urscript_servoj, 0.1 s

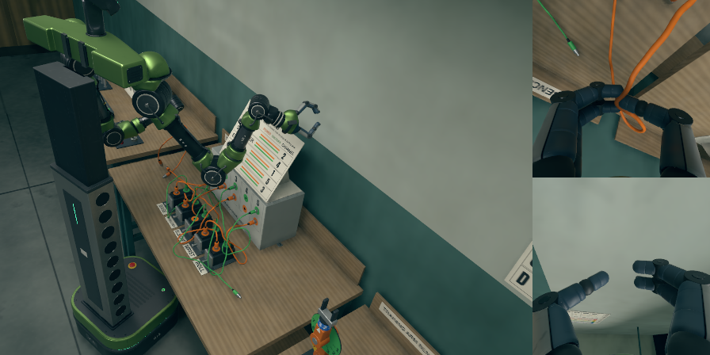R joints 58 34 127 -1 -98 -30, 445 -724 675, 76 -63 15, 19 43 88, 30, tips 0 -24 129, 12 22 130, -12 23 130. L joints -18 7 104 -35 -107 -69, 545 133 184, 33 -13 -94, -13 98 -18, 0, tips 0 4 126, 12 -6 129, -12 -5 129. Torso joints 763. Base. Camera -805 -1293 1359, 69 42 -59, 59 -80 11
servoj([1.0101, 0.5911, 2.2163, -0.0151, -1.7061, -0.5203]) # right
rq_move(195) # right
set_thumb([0.000, -0.024, 0.129]) # right
set_index([0.012, 0.022, 0.130]) # right
set_middle([-0.012, 0.023, 0.130]) # right
servoj([-0.3071, 0.1278, 1.8122, -0.6189, -1.8719, -1.2027]) # left
rq_move(255) # left
set_thumb([0.000, 0.004, 0.126]) # left
set_index([0.012, -0.006, 0.129]) # left
set_middle([-0.012, -0.005, 0.129]) # left
set_torso([0.763])
set_base([0.000, 0.000, 0.0000])

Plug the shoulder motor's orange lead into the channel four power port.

set_index([0.012, 0.023, 0.130]) # right
servoj([-0.3173, 0.2026, 1.6425, -0.6179, -1.8388, -1.1680]) # left
set_thumb([0.000, -0.011, 0.114]) # left
set_index([0.012, 0.007, 0.120]) # left
set_middle([-0.012, 0.009, 0.120]) # left
set_base([0.000, 0.000, 0.0001])
